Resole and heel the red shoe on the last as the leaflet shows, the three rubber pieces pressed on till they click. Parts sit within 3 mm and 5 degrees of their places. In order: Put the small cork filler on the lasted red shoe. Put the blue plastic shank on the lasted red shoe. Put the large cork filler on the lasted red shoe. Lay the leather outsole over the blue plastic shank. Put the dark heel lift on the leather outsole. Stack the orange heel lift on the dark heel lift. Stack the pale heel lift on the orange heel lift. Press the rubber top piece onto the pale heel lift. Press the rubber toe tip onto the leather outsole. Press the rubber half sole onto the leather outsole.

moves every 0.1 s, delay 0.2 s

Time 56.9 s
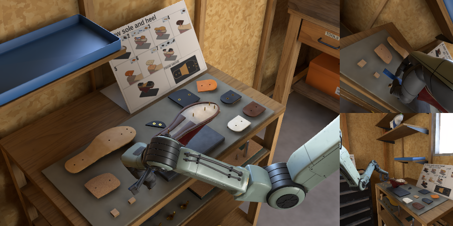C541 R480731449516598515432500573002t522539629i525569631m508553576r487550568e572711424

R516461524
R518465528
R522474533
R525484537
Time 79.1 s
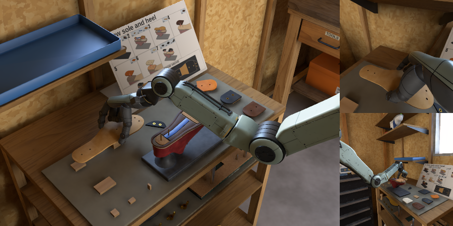C541 R454726493468589468428499569054t520507649i519607650m508553576r487551568e570705456

R543468501
R546471502
R549476502
R551482502
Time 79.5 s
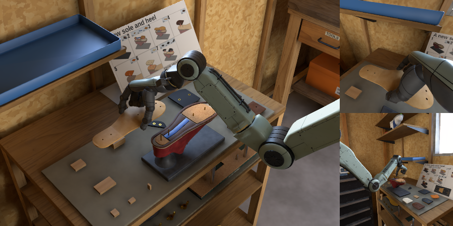C541 R473711493467589468428499570054t520507649i519607650m508553576r487551568e578710457

R552488501
R552494501
R548499502
R540502502
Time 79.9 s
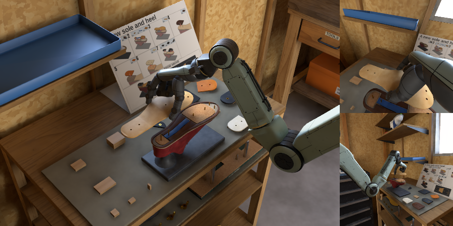C541 R495702494467589468428499569054t520507649i519607650m508553576r487551568e587714457

R527505501t499519499m500501500r499501500
R515508500
R506506500
hold
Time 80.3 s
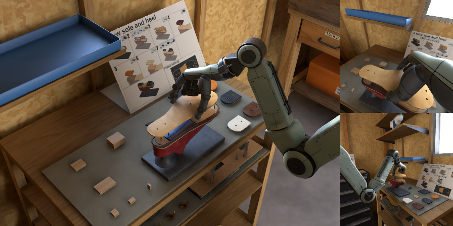C541 R512703494468589468428499569054t519507649i519607650m508554576r487551568e597719456

hold
hold
Rt502520499
hold
